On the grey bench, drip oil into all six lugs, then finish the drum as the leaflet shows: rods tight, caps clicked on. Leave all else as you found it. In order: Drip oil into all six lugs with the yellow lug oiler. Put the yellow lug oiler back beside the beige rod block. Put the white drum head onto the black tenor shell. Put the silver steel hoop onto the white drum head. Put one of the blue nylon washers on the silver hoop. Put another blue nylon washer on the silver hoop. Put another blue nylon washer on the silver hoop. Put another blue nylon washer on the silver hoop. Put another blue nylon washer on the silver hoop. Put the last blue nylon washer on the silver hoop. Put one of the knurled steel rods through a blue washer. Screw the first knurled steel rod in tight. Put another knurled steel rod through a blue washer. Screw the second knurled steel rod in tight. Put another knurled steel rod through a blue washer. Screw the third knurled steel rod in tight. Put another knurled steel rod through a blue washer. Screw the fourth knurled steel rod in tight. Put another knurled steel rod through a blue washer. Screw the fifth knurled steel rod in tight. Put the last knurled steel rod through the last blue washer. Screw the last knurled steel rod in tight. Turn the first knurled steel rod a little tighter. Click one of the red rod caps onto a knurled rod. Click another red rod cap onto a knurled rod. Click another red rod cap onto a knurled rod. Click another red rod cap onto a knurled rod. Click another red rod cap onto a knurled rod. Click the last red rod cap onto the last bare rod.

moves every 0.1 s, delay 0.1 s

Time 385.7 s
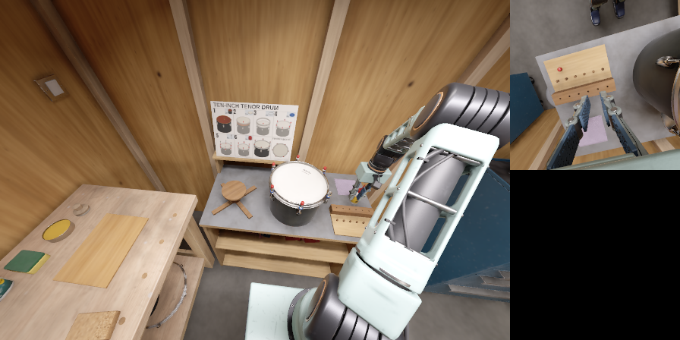C546 R616662363499600500401499511023e579535308

R535538467
R534538468
R529531473
R520521481
R511511490
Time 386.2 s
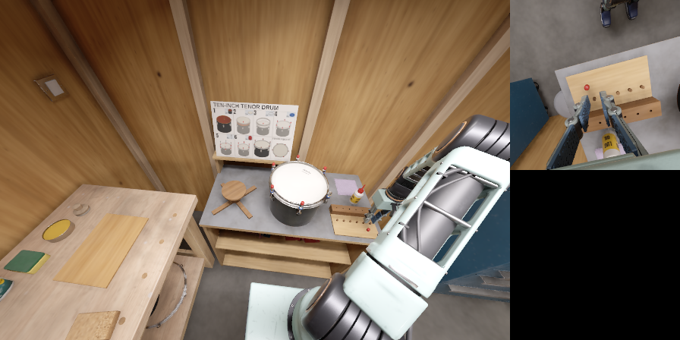C546 R634681346499600500401499512023e594546304

R504505496
hold
hold
hold
R500507500
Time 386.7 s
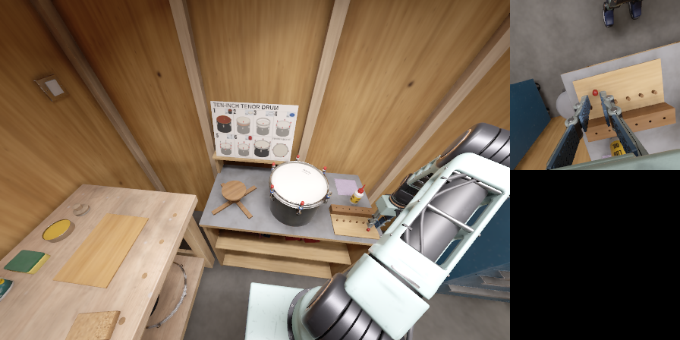C546 R637685344500600500401500511023e597548304

R500514500
R500517500
R500516500
R499515500
R499512500
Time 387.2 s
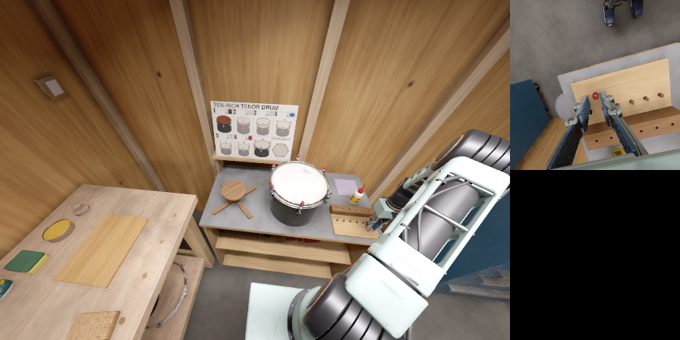C546 R637691344500600500401500512023e599553305

R500506501
R500502500
hold
R500500500500500500484
hold
